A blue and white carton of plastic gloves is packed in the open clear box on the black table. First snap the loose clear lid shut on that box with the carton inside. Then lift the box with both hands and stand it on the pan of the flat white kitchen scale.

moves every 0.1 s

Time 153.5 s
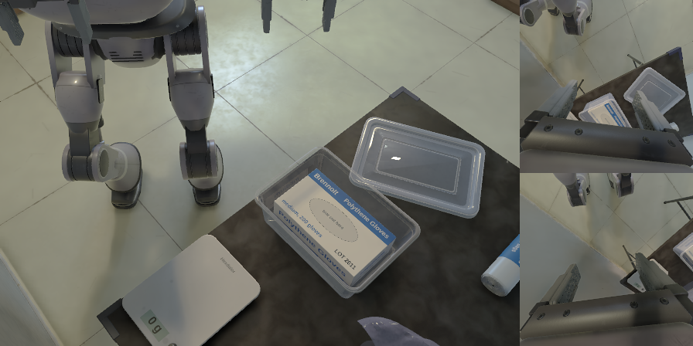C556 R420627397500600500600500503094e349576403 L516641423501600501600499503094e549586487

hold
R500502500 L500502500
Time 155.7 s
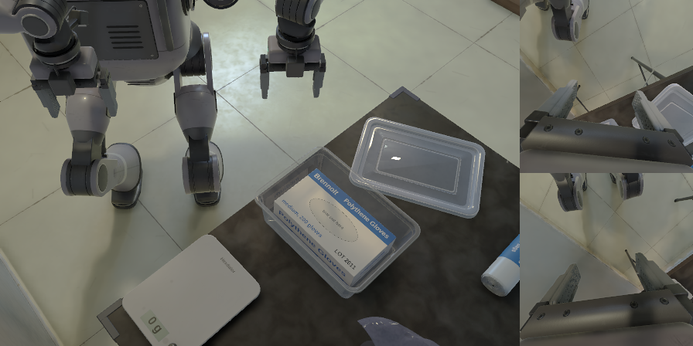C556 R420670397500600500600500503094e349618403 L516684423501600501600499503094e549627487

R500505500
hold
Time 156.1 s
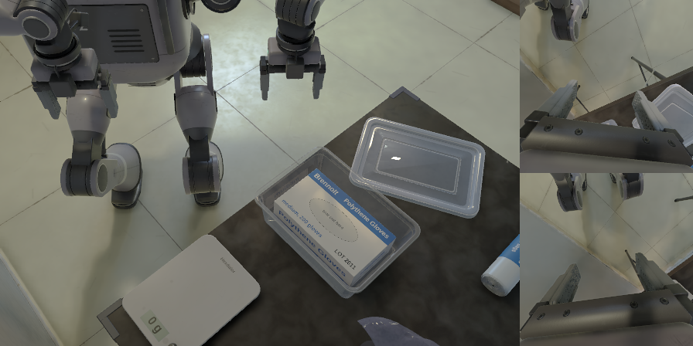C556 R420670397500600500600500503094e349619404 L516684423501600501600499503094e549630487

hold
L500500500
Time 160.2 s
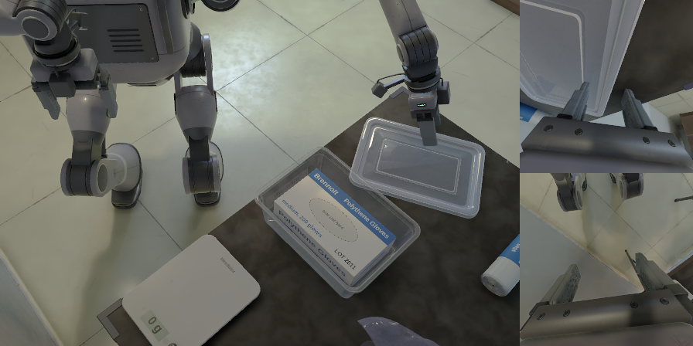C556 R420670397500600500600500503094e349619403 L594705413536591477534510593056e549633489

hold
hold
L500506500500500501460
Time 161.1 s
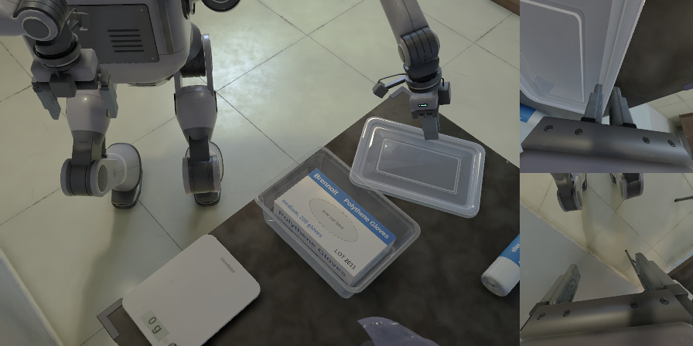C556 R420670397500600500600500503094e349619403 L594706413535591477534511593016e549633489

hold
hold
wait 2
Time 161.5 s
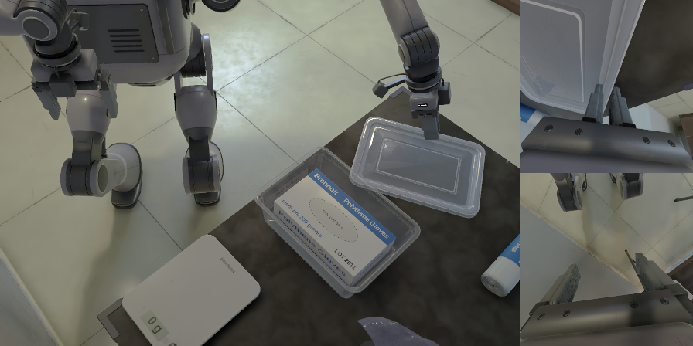C556 R420670397500600500600500503094e349619403 L594706413535591477534511593015e549633489

L499496499
L498487498
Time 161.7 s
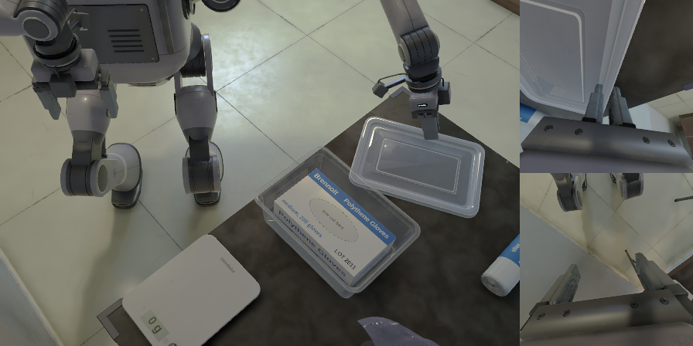C556 R420670397500600500600500503094e349619403 L594705413535591477534511593015e549633489

L498475497
L497468496500501500500
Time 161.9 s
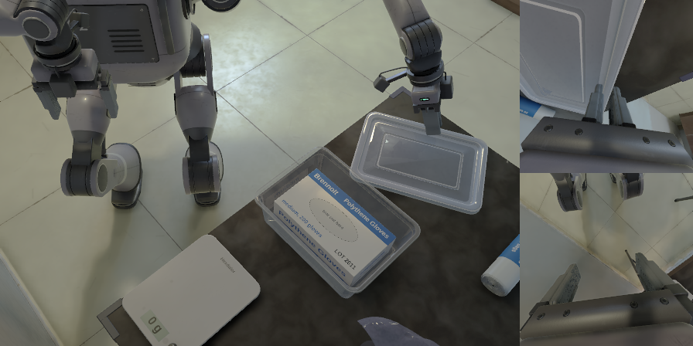C556 R420670397500600500600500503094e349619403 L593699412535591477534511593015e549632490

L495462494500504500500
L491458490500507500500
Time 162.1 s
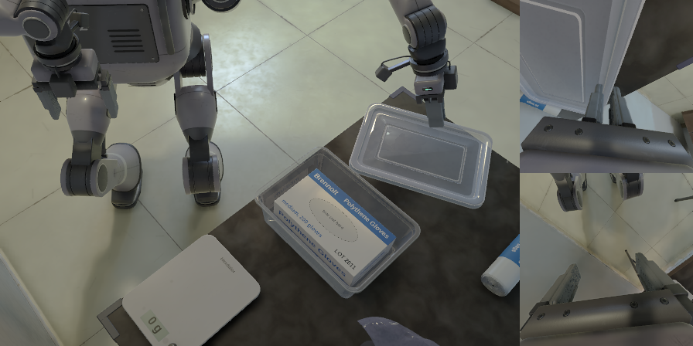C556 R420670397500600500600500503094e349619403 L592693411534591476536511593015e548631491

L484461482500510500500
L478469474500512500500
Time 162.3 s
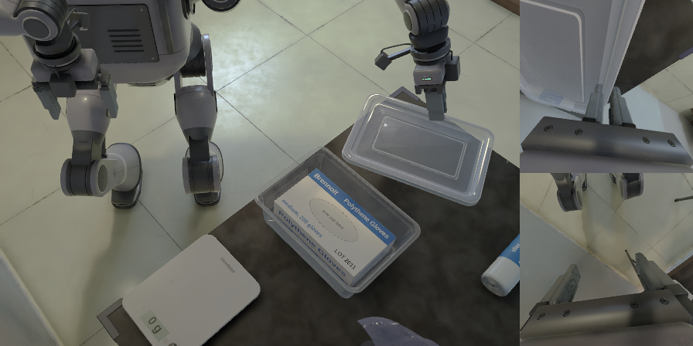C556 R420670397500600500600500503094e349619403 L588682406532591473545510589015e548631490

L473480468500513500500
L470488464500514500500
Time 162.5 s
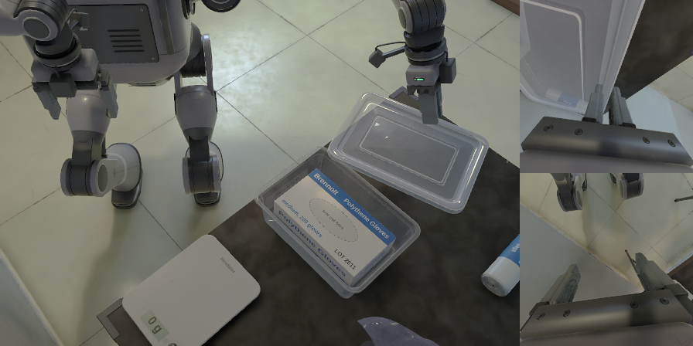C556 R420670397500600500600500503094e349619403 L582678399529591471553510584015e549632487

L469496462500514500500
L469499463499513500500
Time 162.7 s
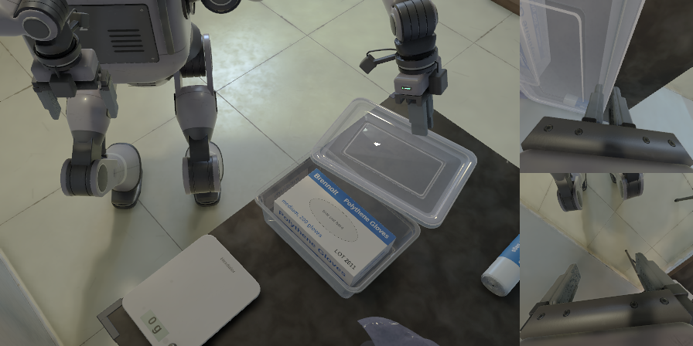C556 R420670397500600500600500503094e349619403 L575678391526591468562510578015e552636482

L473500468499511500500e508521475
L477500474500509500500e505517477
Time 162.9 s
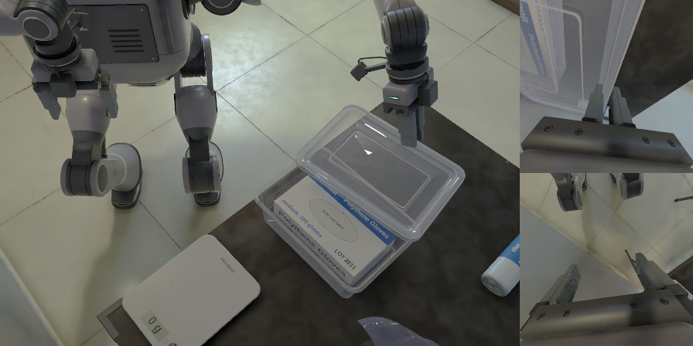C556 R420670397500600500600500503094e349619403 L571678386524591466566510574015e553640476

L480500477500507500500e502505481
L479499475499507500500e496481483
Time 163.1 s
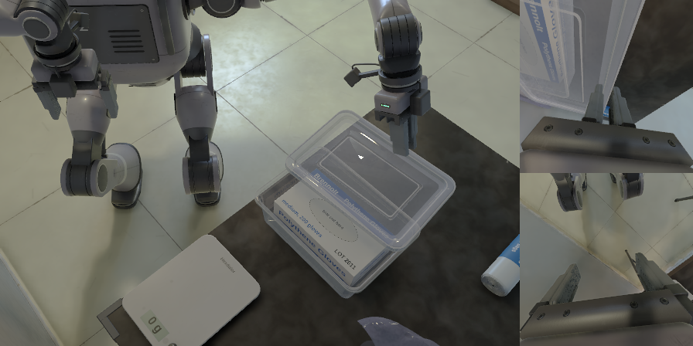C556 R420670397500600500600500503094e349620404 L566678382522591465570510571015e554642472

L476498471499506500500e491467480
L474500469499505500500e490471475
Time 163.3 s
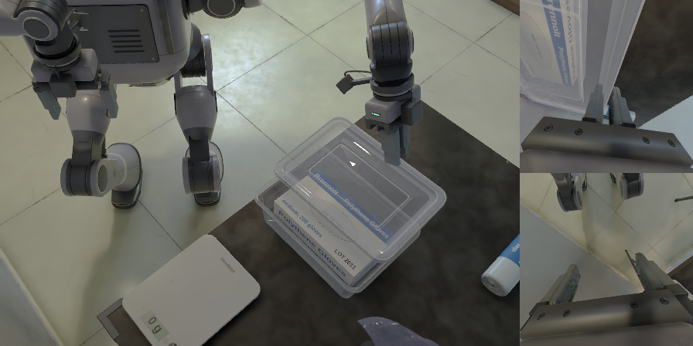C556 R420670397500600500600500503094e349620404 L560678374521591464574509567015e552635468

L475503470e490477474
L480506475
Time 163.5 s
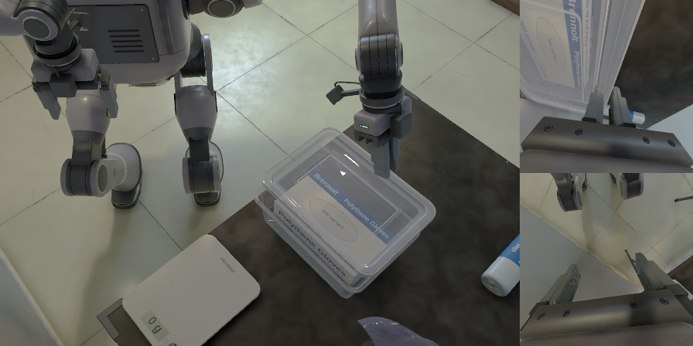C556 R420670397500600500600500503094e349619404 L555679369520591463575510566015e550630462

L485509482
L491508489
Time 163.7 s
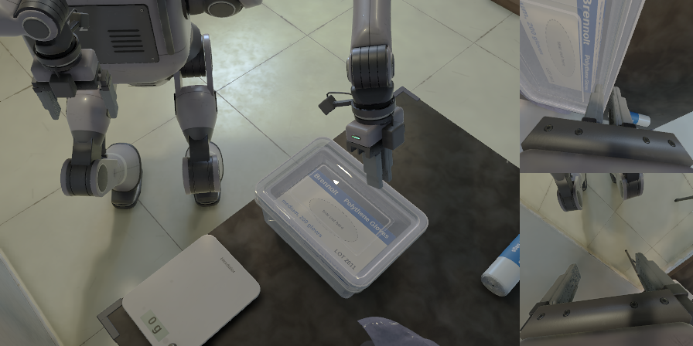C556 R420670397500600500600500503094e349619404 L552681365520591463575510566015e548627458

L496504496
hold
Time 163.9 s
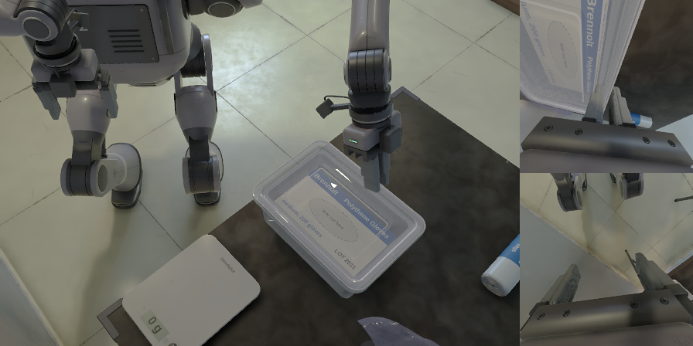C556 R420670397500600500600500503094e349619404 L551682365520591463575510566015e547627457

hold
hold
L500504500
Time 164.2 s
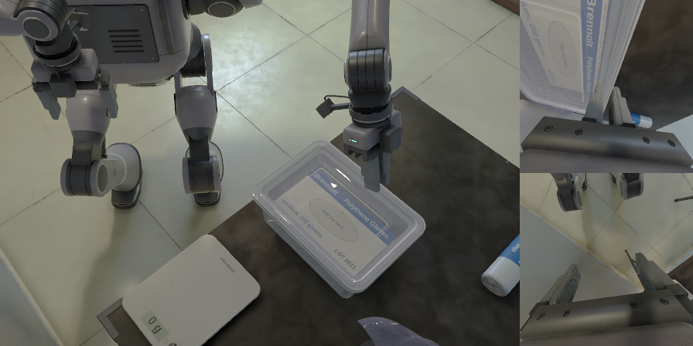C556 R420670397500600500600500503094e349619403 L551682365520591463575510565015e547627457

L501509500
L501512500
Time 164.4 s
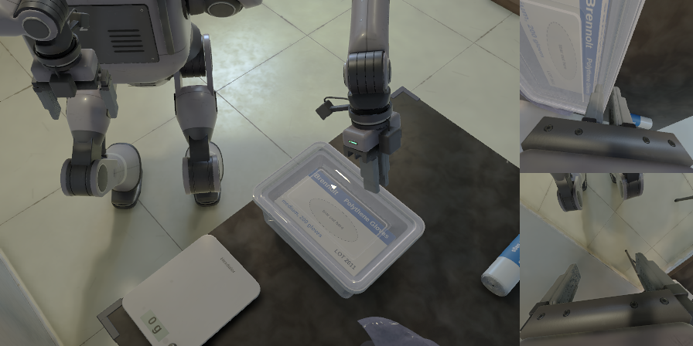C556 R420670397500600500600500503094e349619403 L551684365520591463575510565015e548627457

L500510500500501500500
L500506500
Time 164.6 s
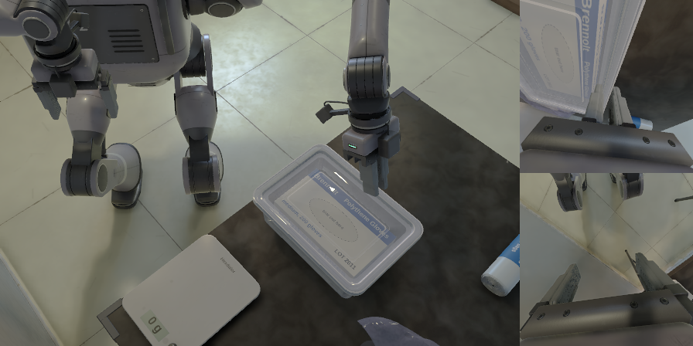C556 R420670397500600500600500503094e349619403 L552686365520591463575511565015e548628457

hold
hold
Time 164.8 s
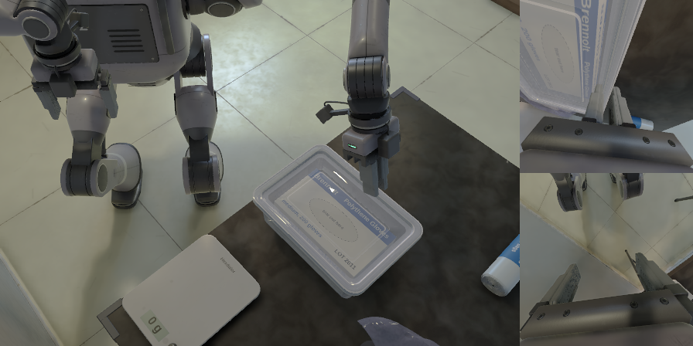C556 R420670397500600500600500503094e349619403 L552686365519591462575511565015e548628457

L497503501501502500500
L494503501501505500500
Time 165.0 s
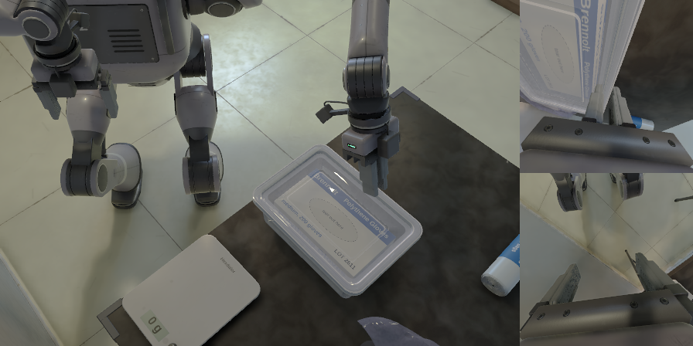C556 R420670397500600500600500503094e349619403 L551686365519591462576511564015e548628457

L491503501501509500500
L490503500501511501500
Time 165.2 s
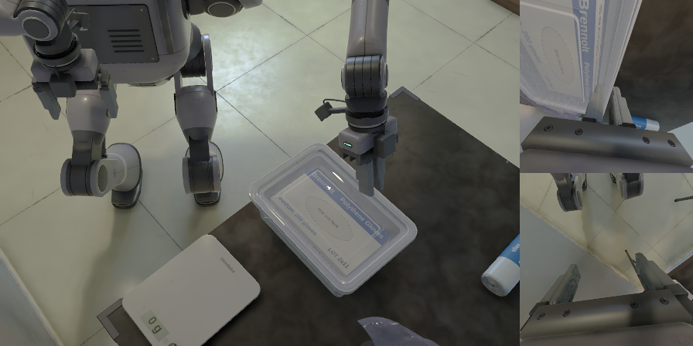C556 R420670397500600500600500503094e349619403 L550686365517591461579510560015e548629458

L491503499501512500500
L492503497500513500500
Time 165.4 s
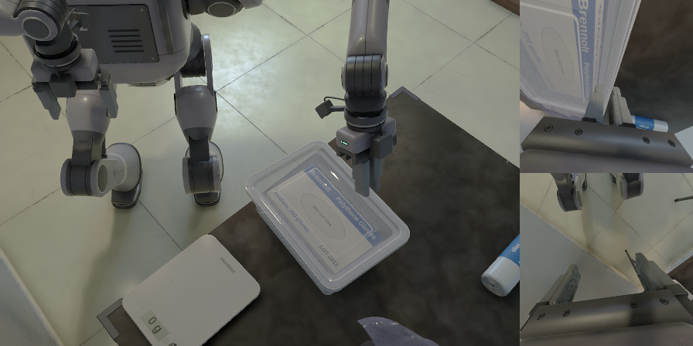C556 R420670397500600500600500503094e349619403 L547686364513591460585510552015e549630458

L492503497500513500500
L492503497501513500500
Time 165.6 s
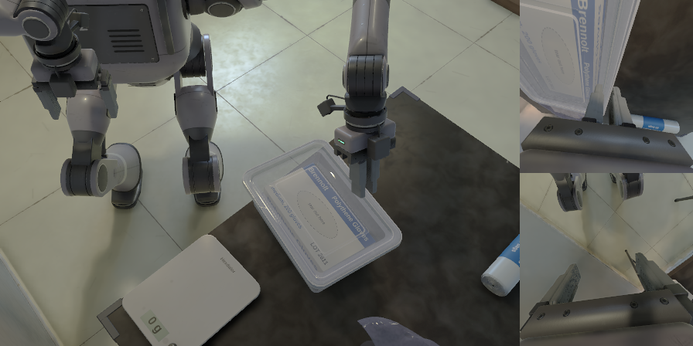C556 R420670397500600500600500503094e349619403 L546686364509591459589511544015e549631458

L491503497501513500500
L491503497501513500500
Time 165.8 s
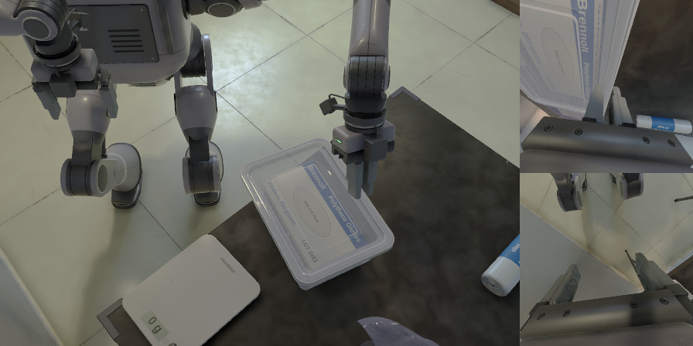C556 R420670397500600500600500503094e349619403 L544686363506591458592511538015e549631458

L490503497500513500500
L489503498500512500500
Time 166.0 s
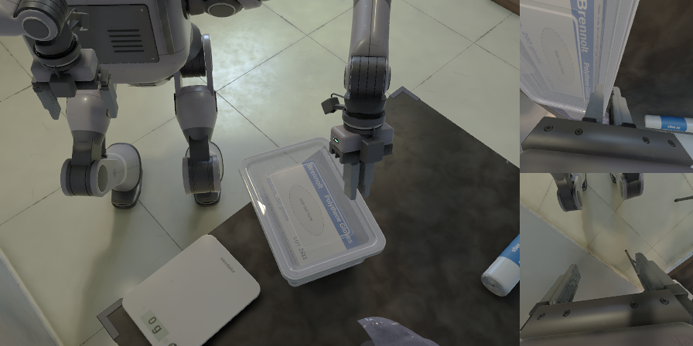C556 R420670397500600500600500503094e349619403 L542686362502591458596511527015e549631457

L489503499501510500500
L490503500501507500500
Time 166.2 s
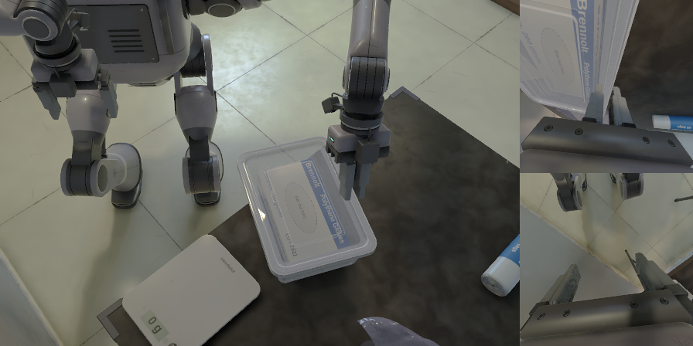C556 R420670397500600500600500503094e349619403 L540686362499591458597511521015e549632457

L493503501501504500500
hold
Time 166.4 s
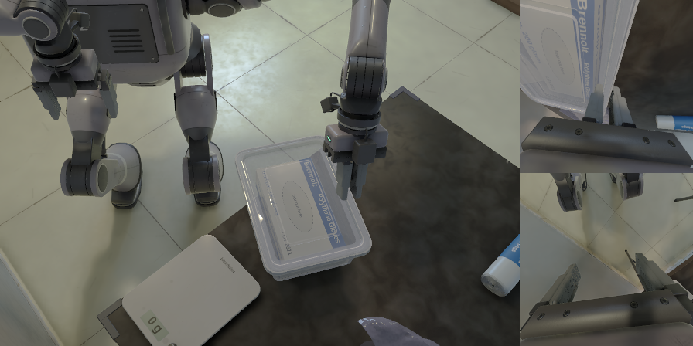C556 R420670397500600500600500503094e349619403 L539686362498591458597511520015e549632457

hold
L499503501500501500500
hold
